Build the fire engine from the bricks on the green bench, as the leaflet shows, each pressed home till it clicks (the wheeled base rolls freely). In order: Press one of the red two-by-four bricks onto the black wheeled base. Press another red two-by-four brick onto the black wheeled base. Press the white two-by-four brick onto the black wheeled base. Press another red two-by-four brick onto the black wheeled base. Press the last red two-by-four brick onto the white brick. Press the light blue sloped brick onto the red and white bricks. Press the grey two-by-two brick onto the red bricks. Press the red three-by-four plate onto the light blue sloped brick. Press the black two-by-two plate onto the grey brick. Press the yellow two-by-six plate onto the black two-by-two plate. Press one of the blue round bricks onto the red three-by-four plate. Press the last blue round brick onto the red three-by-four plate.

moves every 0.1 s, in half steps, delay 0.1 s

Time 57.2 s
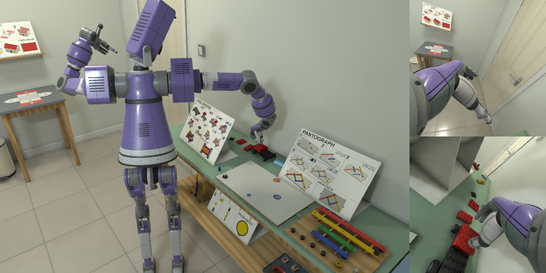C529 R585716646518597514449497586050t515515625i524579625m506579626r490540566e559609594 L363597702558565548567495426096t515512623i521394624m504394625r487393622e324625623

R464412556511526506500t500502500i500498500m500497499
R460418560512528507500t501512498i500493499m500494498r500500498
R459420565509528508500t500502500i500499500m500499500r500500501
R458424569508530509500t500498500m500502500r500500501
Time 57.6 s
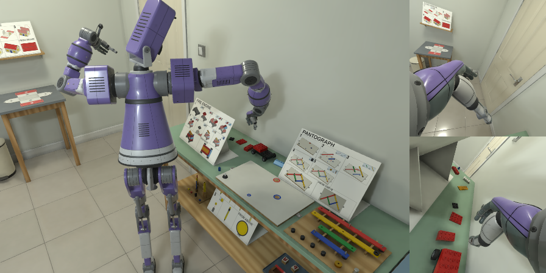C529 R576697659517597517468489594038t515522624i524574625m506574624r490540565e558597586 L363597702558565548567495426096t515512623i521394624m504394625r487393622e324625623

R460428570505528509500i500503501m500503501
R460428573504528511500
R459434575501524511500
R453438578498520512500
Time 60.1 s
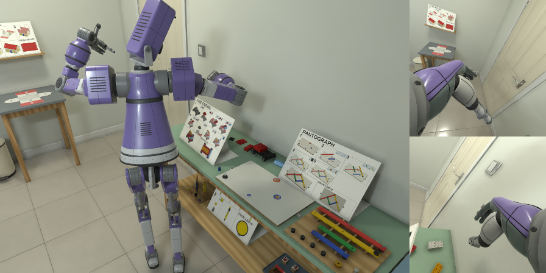C529 R515670732507591541491460591046t515516624i524577626m506577625r490540566e548639621 L357597702556565552571495429096t515512623i521394624m504394625r487393622e323625623

B550488563
B553488567
B549488563
B542490555
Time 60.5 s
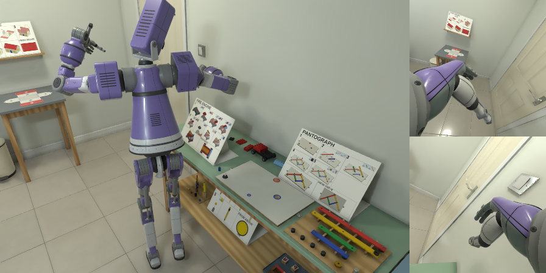C529 R482671772498592540472461588046t515516624i524577626m506577625r490540566e537639672 L334598710544565562584495446096t515512623i521394624m504394625r487393622e317625623

B532492542
B519495525
hold
hold
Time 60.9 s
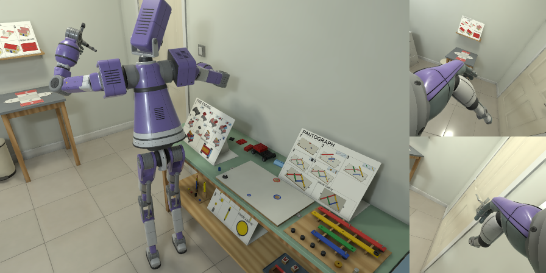C529 R466671785495592540464461585046t515516624i524577626m506577625r490540566e530639691 L324598711539565565588495453096t515512623i521394624m504394625r487393622e315625623

hold
hold
hold
hold
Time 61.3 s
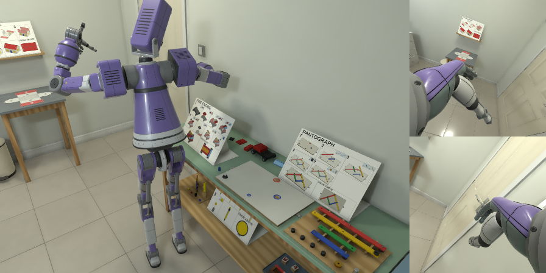C529 R467670784495591540465461585046t515516624i524577626m506577625r490540566e530639689 L325597710539565565588495453096t515512623i521394624m504394625r487393622e315625622

hold
hold
hold
hold
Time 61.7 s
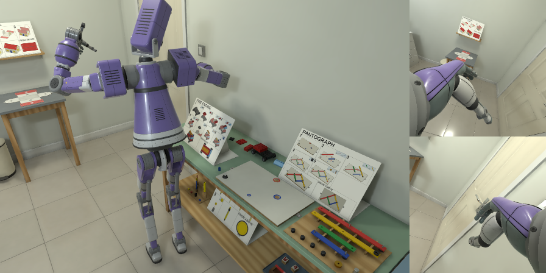C529 R467670784495591540465461585046t515516624i524577626m506577625r490540566e530639690 L325597710539565565588495453096t515512623i521394624m504394625r487393622e315625622

R506516506502496503500
R512534512501492506500
R517554518503490510500
R522570522504488511500
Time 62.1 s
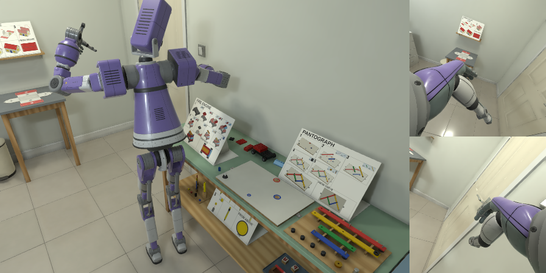C529 R469677786489590541462458582046t515516624i524577626m506577625r490540566e531640688 L325597710539565565588495453096t515512623i521394624m504394625r487393622e315625622

R528586520501490513500
R532594518499492514500
R534598510495496512500
R537594504492500507500
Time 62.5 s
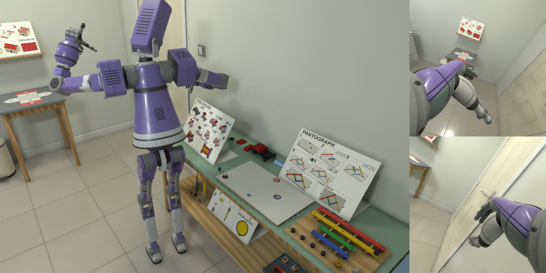C529 R475697790478589539461455581046t515516624i524577626m506577625r490540566e529642689 L325597710539565565588495453096t515512623i521394624m504394625r487393622e315625622

R541588490488502503500
R545586478483504498500
R550582466480504493500
R552576453477500488500
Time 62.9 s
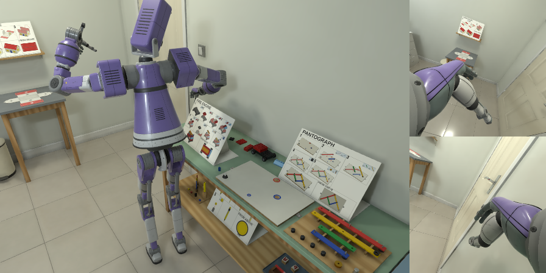C529 R484715785479593529463465586046t515516624i524577626m506577625r490540566e527638694 L325597710539565565588495453096t515512623i521394624m504394625r487393622e315625622

R553564444477496485500
R555556435478492483500
R557548427479486480500
R558534424479482480500
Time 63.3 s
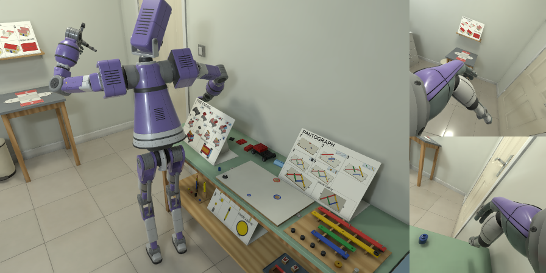C529 R496728771490599514455483588046t515516624i524577626m506577625r490540566e528631696 L325597710539565565588495453096t515512623i521394624m504394625r487393622e315625622

R551524426483478482500
R546520431485476486500
R536516446488480491500
R522512466491484493500
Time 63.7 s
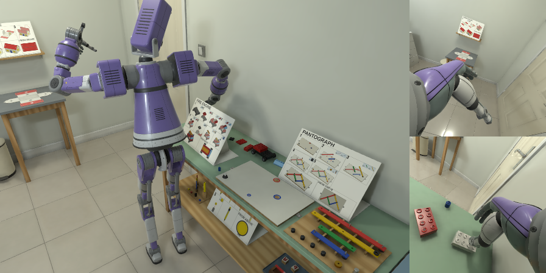C529 R506732757498600502441497580046t515516624i524577626m506577625r490540566e530624696 L325597710539565565588495453096t515512623i521394624m504394625r487393622e315625622

R512510481
hold
hold
hold
hold
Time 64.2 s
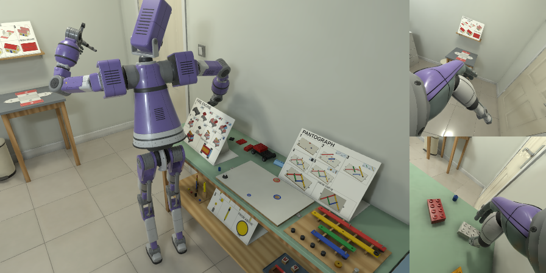C529 R508733755500600500438500578046t515516624i524577626m506577625r490540566e530624696 L325597710539565565588495453096t515512623i521394624m504394625r487393622e315625622

R499512498
R499524498
R499528498
R500526500t500504500i500496500m500497500
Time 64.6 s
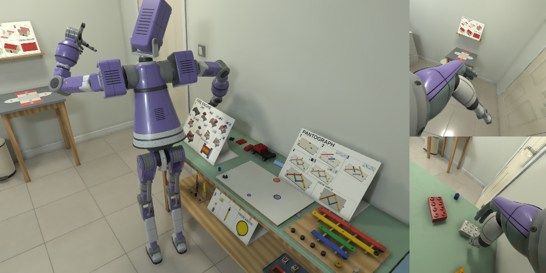C529 R508737754500600500438500578046t515516624i524577626m506577625r490540566e528627697 L325597710539565565588495453096t515512623i521394624m504394625r487393622e315625622

R500524500t500506500i500494500m500495500
R500520500i500494500m500495500
R500510500t500504500i500494500m500495500
Rt500504500i500494500m500495500
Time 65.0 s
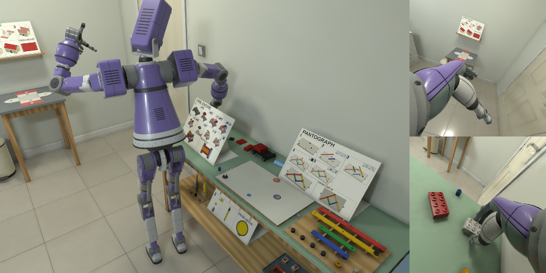C529 R508741754500600500438500578034t515522624i524570626m506571625r490540566e526631698 L325597710539565565588495453096t515512623i521394624m504394625r487393622e315625622

Rt500504500i500494500m500495500
Rt500501500m500495500
Rt500499500i500499499m500498500
Rt501510498i499494498m500496498r500500499
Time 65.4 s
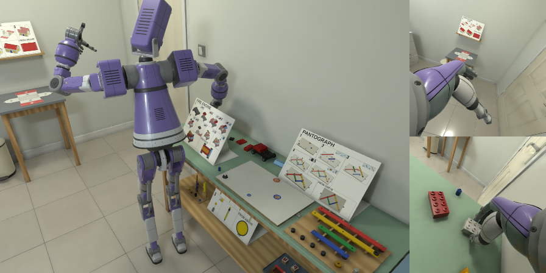C529 R508741754500600500438500578030t515522625i524566626m506567626r490540566e526631698 L325597710539565565588495453096t515512623i521394624m504394625r487393622e315625622

Rt502521495i499490497m500493497r500500497
Rt503528491i498487496m500490495
Ri498486496r500500497
Rt502526492m499489496r500500497
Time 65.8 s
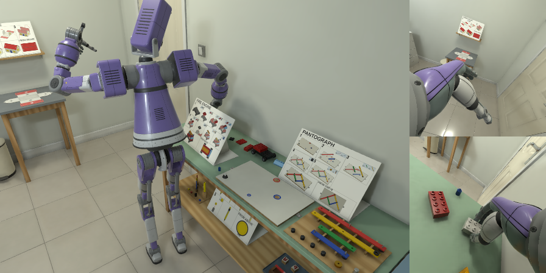C529 R508741754500600500438500578026t515525624i524566625m507567625r490540563e526631698 L325597710539565565588495453096t515512623i521394624m504394625r487393622e315625622

hold
Rr500500497
R500498500
R500482500r500501497
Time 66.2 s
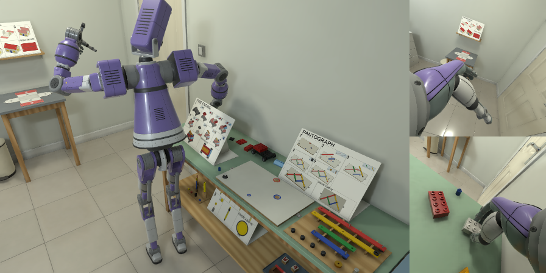C529 R508741754500600500438500578026t515525624i523566626m506567625r490540560e526631698 L325597710539565565588495453096t515512623i521394624m504394625r487393622e315625622

R498466501500502500500
R486452508497516502500
R474448515492532502500r500501498
R462448518489544502500
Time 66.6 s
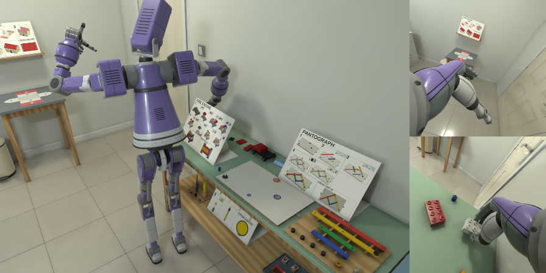C529 R505732756499600498447501585026t515525624i523566626m506567625r490542557e530623696 L325597710539565565588495453096t515512623i521394624m504394625r487393622e315625622

R454452513489552502500
R451456503488554500500
R448460498486554499500e506494494
R446462490486554496500
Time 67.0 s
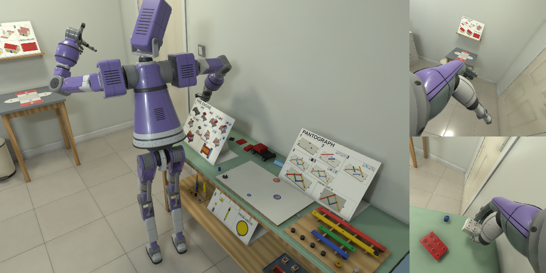C529 R494722757496599490484509598026t515525624i523566626m506567625r490542556e532619695 L325597710539565565588495453096t515512623i521394624m504394625r487393622e315625622

R445466481488552495500
R439466475490552494500
R436470466489554493500
R429474451488554491500
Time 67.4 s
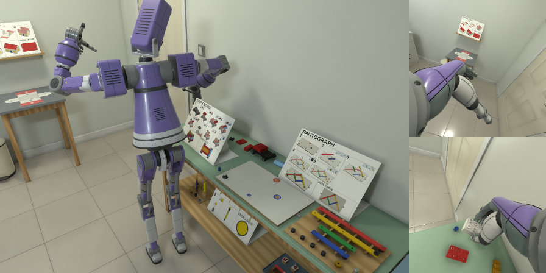C529 R482714752494598484524517595026t515525624i523566626m506567625r490542556e528619699 L325597710539565565588495453096t515512623i521394624m504394625r487393622e315625622

R428480440489552490500e448504542
R427488431494546490500e440508544
R429498426497540490500e435514543
R432510419498532489500
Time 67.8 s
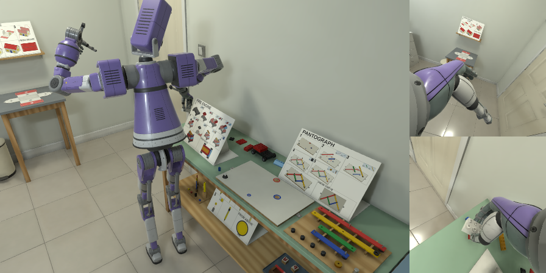C529 R468711739494598481554519582026t515525624i523566626m506567625r490542556e520620705 L324598710539565565588495453096t515512623i521394624m504394625r487393622e315625622

R434518416502524492500
R440530417506516494500
R445540419510508494500
R450554423513500495500e416554515
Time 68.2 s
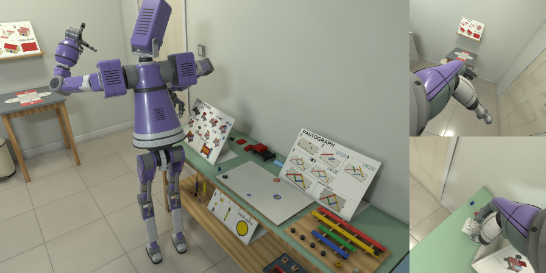C529 R453717720497599487568512572026t515525624i523566626m506567625r490542556e501629713 L325597710539565565588495453096t515512623i521394624m504394625r487393622e315625622

R456566429517494497500e415560506
R468572445515490498500e427562494
R479568464512490497500
R488558479509492499500
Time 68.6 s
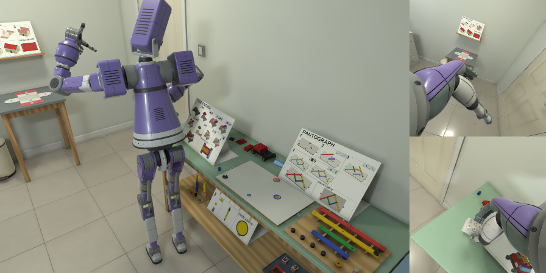C529 R445732708500600498564502577026t515525624i523566626m506567625r490542556e486642713 L324597710539565565588495453096t515512623i521394624m504394625r487393622e315625622

R497542490504494500500
R499522498
hold
hold
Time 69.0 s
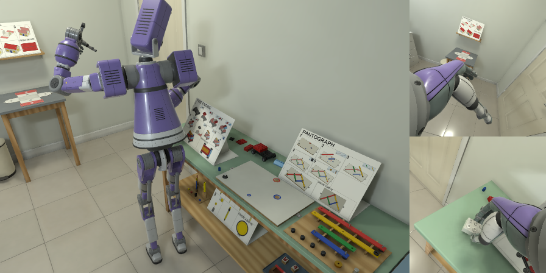C529 R445737707500600500562500579026t515525624i523566626m506567625r490542556e483646712 L325597710539565565588495453096t515512623i521394624m504394625r487393622e315625622

hold
R500506500
R502514499
R502518499
R500516500t502520495i499489497m500491497r500501500
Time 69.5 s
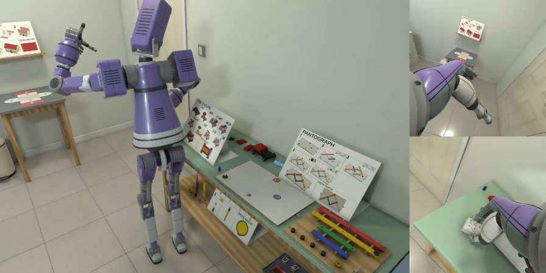C529 R445740707500600500562500579026t515525624i523566626m506567625r490542556e483647711 L325597710539565565588495453096t515512623i521394624m504394625r487393622e315625622

Rt501507499i500496499m500497499
Rt500499500i500501500m500501500r500499500
R500500500t500499500i500502500r500499500
Rt500499500i500502500m500502500
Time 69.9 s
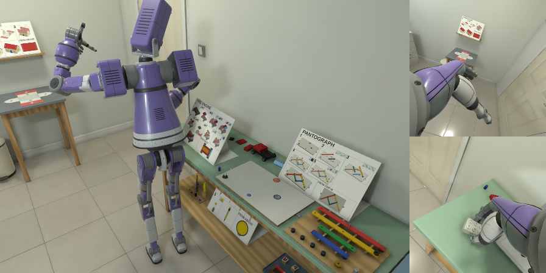C529 R445741707500600500562500579030t515523625i524568626m506568625r490542556e482648711 L325597710539565565588495453096t515512623i521394624m504394625r487393622e315625622

Rt500498500i500502500m500502500
Rt500495500i500507500m500506500r500500502
Rt500495500i500507500m500506500r500499505
Rt500497500r500498506
Rr500499506
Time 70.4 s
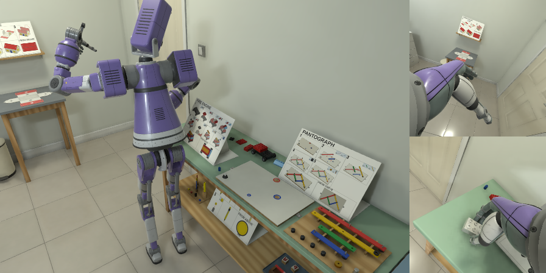C529 R445741707500600500562500579041t514518625i524574626m506574625r490541559e482648711 L325597710539565565588495453096t515512623i521394624m504394625r487393622e315625622

Rr500500505
Rt501500500
Rr500500502
hold
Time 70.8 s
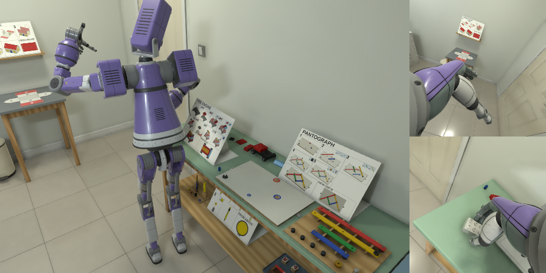C529 R445741707500600500562500579043t515518624i524575626m506575625r490540566e482648711 L325597710539565565588495453096t515512623i521394624m504394625r487393622e315625622

hold
R500482500t500495500i500505500m500505500
R498460501t500490500i500511500m500511500
R485440506502494499500t500485500i500515500m500515500
R469426514502484499500t500487500i500513500m500513500
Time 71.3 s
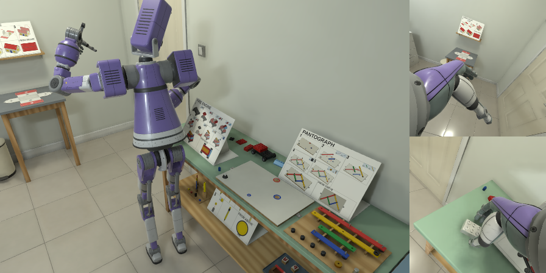C529 R445735707500600500561500579057t515511625i524583626m506583625r490540566e484644713 L325597710539565565588495453096t515512623i521394624m504394625r487393622e315625622

R449416520499474498500
R438414525496468498500
R433416528495460499500
R429418530493454500500
